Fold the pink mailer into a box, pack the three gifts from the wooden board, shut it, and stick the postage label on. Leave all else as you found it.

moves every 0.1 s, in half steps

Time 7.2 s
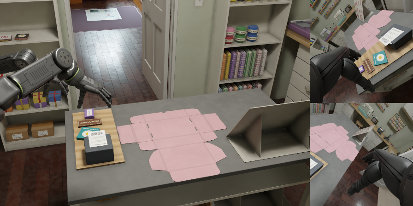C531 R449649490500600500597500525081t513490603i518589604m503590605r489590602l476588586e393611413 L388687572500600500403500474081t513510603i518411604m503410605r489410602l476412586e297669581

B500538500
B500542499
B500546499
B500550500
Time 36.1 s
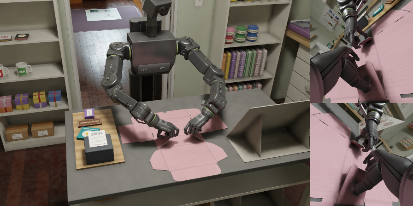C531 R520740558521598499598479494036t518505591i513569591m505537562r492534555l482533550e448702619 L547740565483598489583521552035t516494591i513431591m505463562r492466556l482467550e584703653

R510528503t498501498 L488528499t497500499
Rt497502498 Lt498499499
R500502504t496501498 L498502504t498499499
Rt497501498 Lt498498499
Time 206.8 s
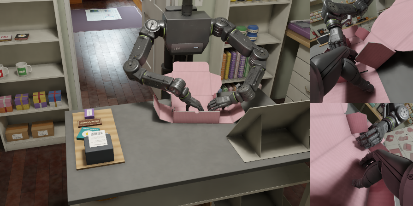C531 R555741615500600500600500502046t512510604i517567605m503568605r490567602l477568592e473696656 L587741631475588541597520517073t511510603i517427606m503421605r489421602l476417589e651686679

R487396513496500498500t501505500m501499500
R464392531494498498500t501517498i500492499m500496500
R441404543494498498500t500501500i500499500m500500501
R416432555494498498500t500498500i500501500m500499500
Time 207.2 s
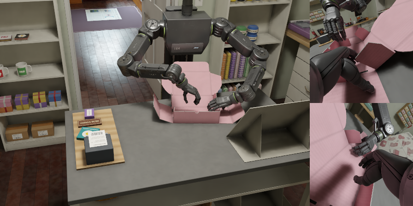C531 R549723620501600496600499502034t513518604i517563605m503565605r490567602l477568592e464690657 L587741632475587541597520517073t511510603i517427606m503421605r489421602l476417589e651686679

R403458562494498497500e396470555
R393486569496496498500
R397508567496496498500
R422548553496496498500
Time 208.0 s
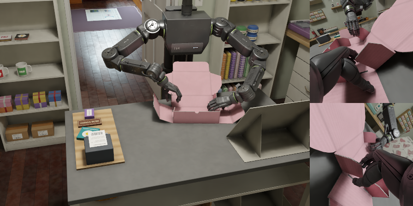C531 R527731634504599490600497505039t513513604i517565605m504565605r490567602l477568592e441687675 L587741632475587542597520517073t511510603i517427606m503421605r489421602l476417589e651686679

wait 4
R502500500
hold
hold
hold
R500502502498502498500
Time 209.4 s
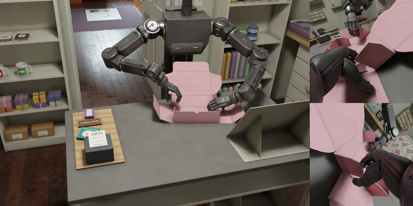C531 R527731634504599489600496502039t513513604i517565605m504565605r490567602l477568592e440687676 L587741632475587541597520517073t511510603i517427606m503421605r489421602l476417589e651686679

Rt501517500i501493501m500511500r500510500l502501500
Rt502521499i501485497l501502500
Rt503521497i500486496l500504500
Rt503516496i499486495l500503500
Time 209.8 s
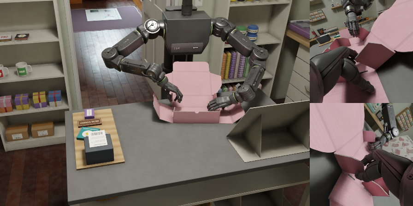C531 R527731634504599489600496502019t515532604i518551603m504576605r490576602l478571592e440687676 L587741632475587541597520517073t511510603i517427606m503421605r489421602l476417589e651686679

Ri499488495l500504499
Rt501510497i499488495l499506498
Rt501515495l499505499
Rl499502500
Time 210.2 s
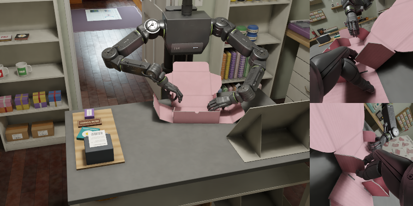C531 R527731634504599489600496502013t515536603i517547602m504576605r490576602l477577591e440687676 L587741632475587541597520517073t511510603i517427606m503421605r489421602l476417589e651686679

Rt502515494l500501500
Ri500488494
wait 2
R502502494504500500500 L500504502
R501506488508500501500 L500504500
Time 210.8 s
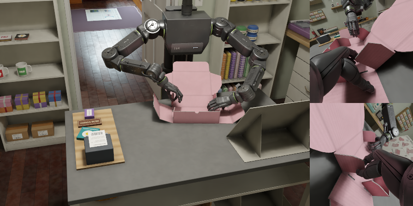C531 R527732634504599490600496502012t515537603i518548602m504576605r490576602l477578591e441687676 L587741632475587541597520517073t511510603i517427606m503421605r489421602l476417589e650686679

R500510480512500501500 L500504498
R502514476516500501500
R502516474518500501500 L500506498
R502520476518500501500
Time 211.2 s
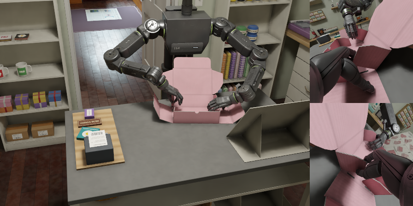C531 R528733630504600499600496502012t515538603i518548602m504576605r490576602l477578591e444689672 L587741631475588541597520517073t511510603i517427606m503421605r489421602l476417589e650686679

R500522478518500501500
R500524480516500501500
R501524482516500501500
R501524484514500501500
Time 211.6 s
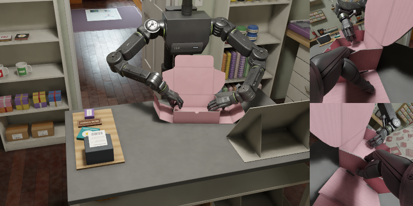C531 R528737627504599510600496501012t516538603i518548602m504576605r490576602l477578591e449691669 L587741631475588541597520517073t511510603i517427606m503421605r489421602l476417589e650686679

R501524488514500499500
R499522490510500499500
R500516496506500500500
hold
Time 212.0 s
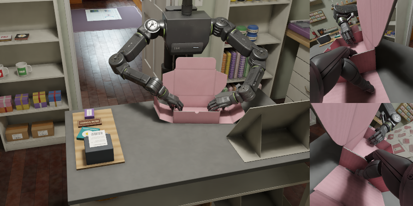C531 R528740625504599517600496501012t516538603i518548602m504576605r490576602l477578591e452693667 L587741631475588541597520517073t511510603i517427606m503421605r489421602l476417589e650686679

hold
hold
R500506500
R500508500
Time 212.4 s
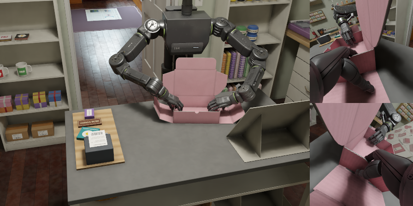C531 R528740625504598517600496501012t516538603i518548602m504576605r490576602l477578591e452693667 L587741631475588541597520517073t511510603i517427606m503421605r489421602l476417589e650686679

hold
hold
hold
R498504502 Lt501489502i500505500
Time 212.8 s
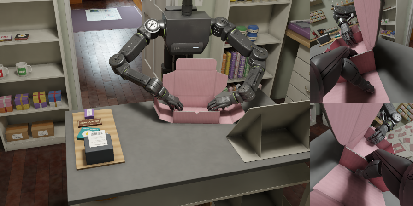C531 R528741625504598517600496501012t516538603i518548602m504576605r490576602l477578591e452693667 L587741631475588541597520517073t511510603i517427606m503421605r489421602l476417589e650686679

Lt503476501i501514500
Lt504465501i502515499
Lt504464498i501517497
Lt503470496i499517496
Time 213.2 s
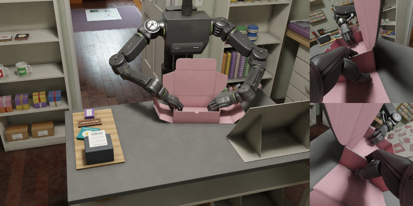C531 R528741625504598517600496501012t516538603i518548602m504576605r490576602l477578591e452693667 L587741631475588541597520517033t515478605i519443605m503421605r489421602l476417589e650686679

Lt503477494i499516494
Lt503481493i499515493
Lt503476489i499515492
Lt504472485
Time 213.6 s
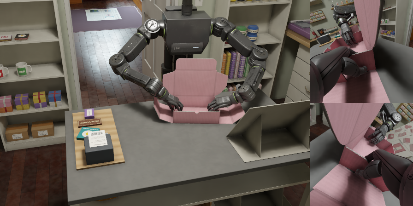C531 R528741625504598517600496501012t516538603i518548602m504576605r490576602l477578591e452693667 L587741631475588540597520517013t516463603i521453602m503421605r489421602l476417589e650686679

Lt503471484
Lt502470483i493515492
Lt501470483i493515491l501500500
Lt500471483
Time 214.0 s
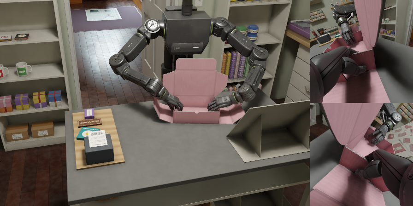C531 R528741625504598517600496501012t516538603i518548602m504576605r490576602l477578591e452693667 L587741631476588540597519517012t515461603i521451602m503421605r489421602l476417588e650686679

hold
Lt500493494
Lt501496495
Lt502498496
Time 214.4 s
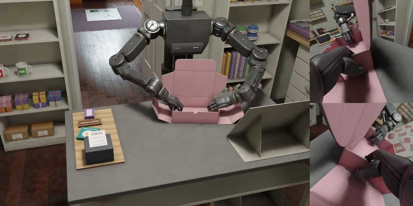C531 R528741625504598517600496501012t515538603i518548602m504576605r490576602l477578591e452693667 L587741631475587542597519517013t512462602i514452601m503421605r489421602l477417588e650686678

Lt503493495
Lt504487493
Lt503485493i502512493
Rt501512495i499490495
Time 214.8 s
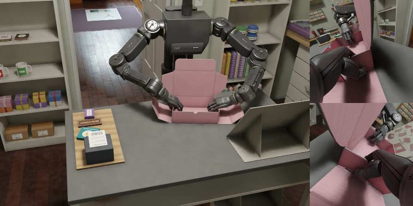C531 R528741625504598517600496501012t515538603i518548602m504576605r490576602l477578591e452693667 L587741631475587542597519517015t513465602i517454600m503421605r489421602l477417588e650686678

Rt501505498i500496498
Rt500499500i500501500 L498502506
Rm500501500r500501500l500501500
Rt499498500i500501500m500503500r500503500l500502499 Li493512492
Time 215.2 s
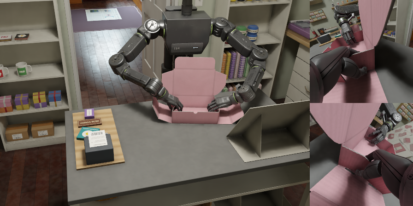C531 R528741625504598517600496501014t516536604i518549602m504576605r490577602l477578591e452693667 L587741631475588541597519518014t516465601i523455600m503421605r489421602l477417588e650686678

Rt500498500i500502500m500504500r500504500l500503499 Lt499486494i493513492
Rt499495500i500505501m500505500r500505500l500505498
Rt498481501i500514503m500509500r500509500l499509496
Rt498476501i500516503m500508500r500508500
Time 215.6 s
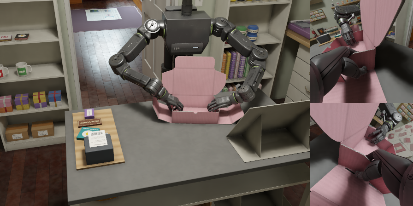C531 R528741625504599517600496501027t515529604i518555603m503582605r490583602l477583589e452693668 L587741631475587542597519517013t516463601i522454601m503421605r489421602l477417588e650686678

Ri500513502m500504500r500504500l499504498
Rt499489500i500507501m500499500r500499500l499500500
Rt499494500i500504500m500497500r500497500l500498501
Rt499495500m500496500r500496500l500497502
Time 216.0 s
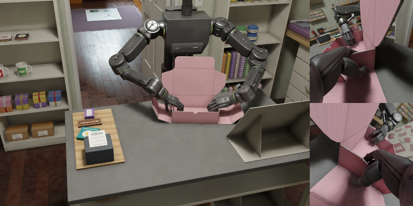C531 R528741625504599517600496501053t513512605i518569605m503585605r490586602l476585587e452693667 L587741631475587542597519517013t516463601i522453601m503421605r489421602l477417588e650686678

Rt499495500m500496501r500496500l500497502
R500498500m500496500r500496500l500497502
R502466496t499496499m500496500r500496500l500496502
R503424490m500495500r500496500l501496502
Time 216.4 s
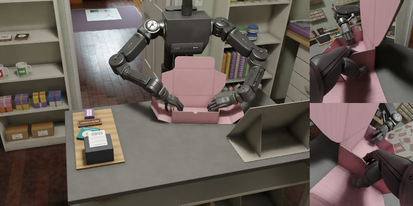C531 R528740624504599517600496501055t512508605i518570605m504580605r490581602l476581589e452693667 L587741631475587542597519517013t516463601i522453601m503421605r489421602l477417588e650686678

R501388484t500500499m500495500r500495500l500497501e494448474
R497376482t500502500m500495500r500495500l500497501e494440472
R482374475497506490500m500496500r500495500l500497501e481442488
R467376471492514477500m500496500r500496500l500496501
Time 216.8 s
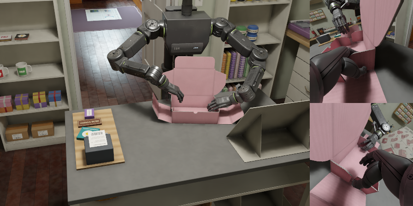C531 R527720621505599516600495500052t512508604i518570605m504575605r490575602l477577591e450684664 L587741631475587542597519517013t516463601i522453601m503421605r489421602l477417588e650686678

R435392471487522463500m500496500r500496500
R404414476482526455500r500497500l500497500
R378444484480530451500m500498500l500498500
R365466489480530449500
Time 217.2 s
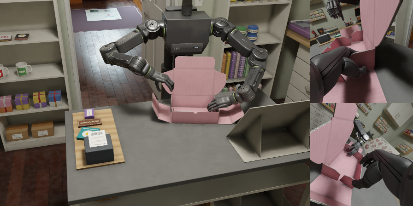C531 R513703616530595504595470488049t512509604i518570605m504571605r490571602l477573592e437679675 L587741631475587542597519517013t516463601i522453601m503421605r489421602l477417588e650686678

R365494495480530449500
R371520498480530449500
R400556500480532449500
R436590503480532451500e489544565
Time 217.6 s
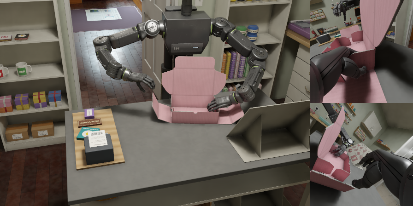C531 R493704615557581485578441478049t512509604i518570605m504570605r490571602l477572592e427676694 L587741631475587542597519517013t515463601i522453601m503421605r489421602l477417588e650686678

R468616507480530455500e513594555
R485628511485526463500e536634553
R495630514490518475500e556642544
R503630514e569632533
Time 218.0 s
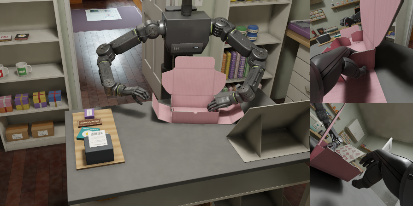C531 R489724616571563468558422475049t512509604i518570605m504570605r490571602l477572592e431695703 L587741631475587542597519517013t515463601i522453601m503421605r489421602l477417588e650686678

R509598511e556592518
R509556507500502500500e533548507
R504518504
hold
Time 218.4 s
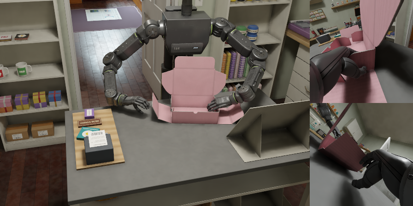C531 R490736617572561466555421475049t512509604i518570605m504570605r490571602l477572592e438706705 L587741631475587542597519517013t515463601i522453601m503421605r489421602l477417588e650686678

hold
L500506502498500498500
L498508500494500498500
L498508500490502499500
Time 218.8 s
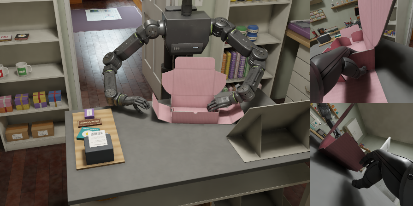C531 R490736617572561466556421475049t512509604i518570605m504570605r490571602l477572592e438706705 L586741631475588540597519517013t515463601i522453601m503421605r489421602l477417588e650686678

L498508500490502501500
L498508500492502501500
L500506502
hold
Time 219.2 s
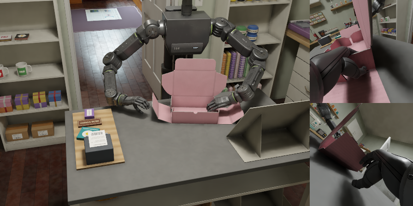C531 R490736617572561466556421475049t512509604i518570605m504570605r490571602l477572592e438706705 L586742630475590536597520516013t516463601i522454601m503421605r489421602l477417588e650687679

hold
hold
R534496503t500499500i500501500l500501500e512516505
R567494505500502500500e527534512 L502506502498500500500
R591492507502504500500e535542513
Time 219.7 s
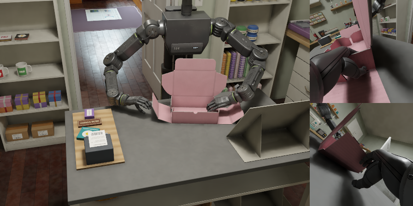C531 R494736617572561466556421474050t512508604i518571605m504570605r490571602l477573592e440709706 L586742630475590536597521516013t516463601i522454601m503421605r489421602l477417588e651687679

R595490506500504500500 L502506502496500500500
R587492507498506494500
R575494506493508489500
R555486506495508488500
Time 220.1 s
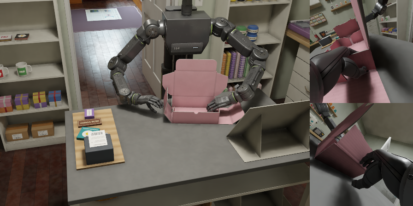C531 R509735618572559463552419473051t512508604i517572605m504570605r490571602l477573592e446715708 L586742630475591534597521516013t515463601i522454600m503421605r489421602l477417588e651687680

R536478503
R526470502i500497501
R522466502i500498501
R526466502498500500500
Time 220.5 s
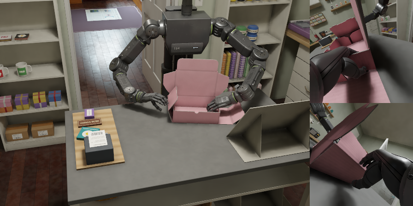C531 R515730618573556461549417473049t512508604i517569606m504570605r490571602l477573592e447716708 L586742630475591534597521515013t515463601i522454600m503421605r489421602l477417588e651687680

R530468502i501501500e491490485
R534472499502496504500e486482475
R538478497505492512500e479470460
R540482497510486521500i501503500
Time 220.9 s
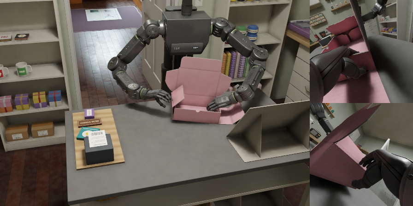C531 R520725618572558463552419473049t512508604i517568606m504570605r490571602l477573592e445713704 L586742630475591534596521516012t515463601i522454600m503421605r489421602l477417588e651687680

R538488495512482529500
R528492496512482529500i501502499
R520498496510484527500
R516498497508488523500
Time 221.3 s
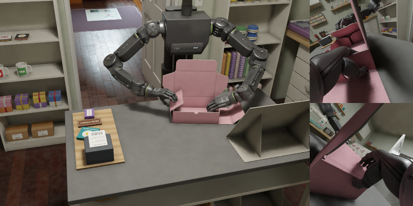C531 R526724617565572474567430474050t512508604i518571605m504570605r490571602l477573592e440704693 L586742630475591534597521515013t515463601i522454600m503421605r489421602l477417588e651687680

R514500497508488523500i500501500
R512500497508488523500
R510500497508488523500i499500501
R508502497506488522500
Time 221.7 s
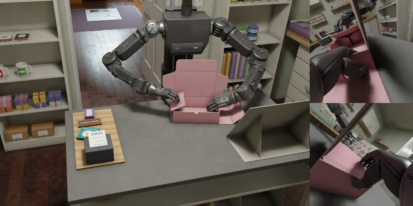C531 R527725616556581483578442476051t512508604i518572605m504570605r490571602l477573592e440698686 L586742630475591534597521516013t515463601i522454600m503421605r489421602l477417588e651687680

R508502499506488522500
R508504499506486522500
R508504499506486524500i500499500
R506506500504486524500m500501500
